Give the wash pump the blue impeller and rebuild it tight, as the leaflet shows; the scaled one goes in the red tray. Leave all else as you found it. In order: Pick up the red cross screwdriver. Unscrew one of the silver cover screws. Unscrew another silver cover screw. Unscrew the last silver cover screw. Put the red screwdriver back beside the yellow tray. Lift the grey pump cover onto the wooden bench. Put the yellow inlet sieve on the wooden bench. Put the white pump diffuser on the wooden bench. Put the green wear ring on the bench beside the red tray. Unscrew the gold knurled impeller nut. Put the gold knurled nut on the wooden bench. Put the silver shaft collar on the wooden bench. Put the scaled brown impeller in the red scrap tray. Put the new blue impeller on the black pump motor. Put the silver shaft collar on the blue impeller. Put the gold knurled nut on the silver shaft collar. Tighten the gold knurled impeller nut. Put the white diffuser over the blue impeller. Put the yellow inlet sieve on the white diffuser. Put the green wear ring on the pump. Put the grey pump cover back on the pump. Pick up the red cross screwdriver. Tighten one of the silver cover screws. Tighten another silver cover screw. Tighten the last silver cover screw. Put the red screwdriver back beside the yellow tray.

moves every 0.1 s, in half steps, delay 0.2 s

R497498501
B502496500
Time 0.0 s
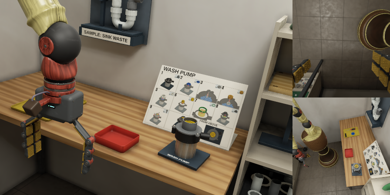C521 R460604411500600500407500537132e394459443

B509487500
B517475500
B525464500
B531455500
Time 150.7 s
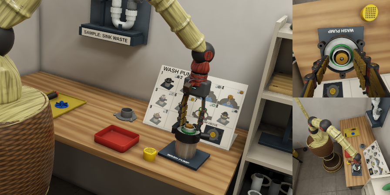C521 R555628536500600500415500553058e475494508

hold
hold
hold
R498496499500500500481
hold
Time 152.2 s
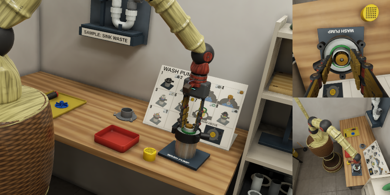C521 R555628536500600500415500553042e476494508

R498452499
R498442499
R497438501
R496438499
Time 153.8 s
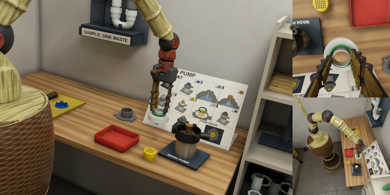C521 R524628567500600499415500553042e460486523

R453558540
R470542526
R484530513
R491522506
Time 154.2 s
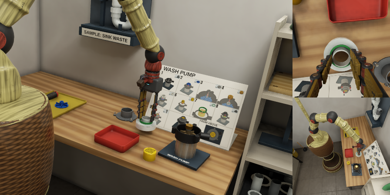C521 R513643578500600500415500553042e459495533

R494520501
R497520501
R498514499
R498504499
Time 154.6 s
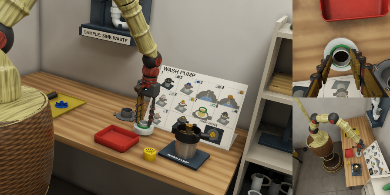C521 R512649579500600500415500553042e459499535

hold
hold
R497498498500500500529
hold
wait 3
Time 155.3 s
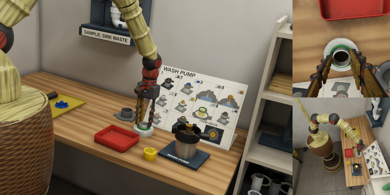C521 R512650579500600500415500553042e460500536

hold
hold
hold
hold
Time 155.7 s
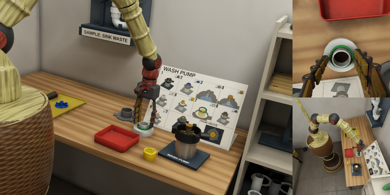C521 R512651579500600500415500553067e460500536

hold
R498500499
R497510501
R496512499
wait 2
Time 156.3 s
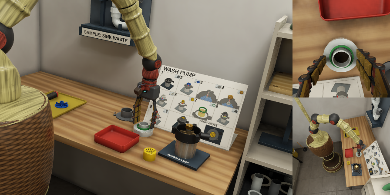C521 R512652579500600500415500553072e460501536

hold
R498496499
R498498499500500500484
hold
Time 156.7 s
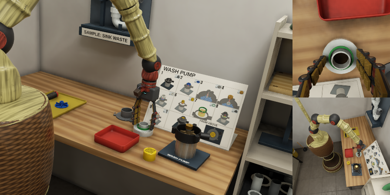C521 R511653579500600500415500553072e461502536

R498496499
hold
hold
hold
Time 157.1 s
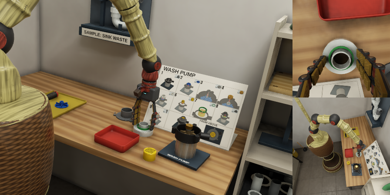C521 R511653579499600500415499553072e461502536

hold
hold
hold
R498496499501500498496
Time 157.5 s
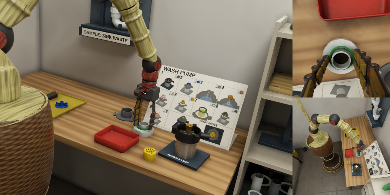C521 R511653579499600500415499553058e461502536

R498486499
R498470499
R496454499
R490448500
R475452505
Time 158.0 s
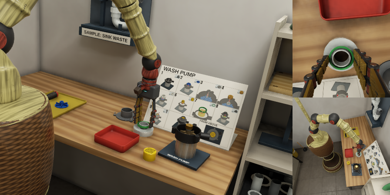C521 R512649579500600501415500553058e460500536

R450466512
R423492517
R404522523
R400542521
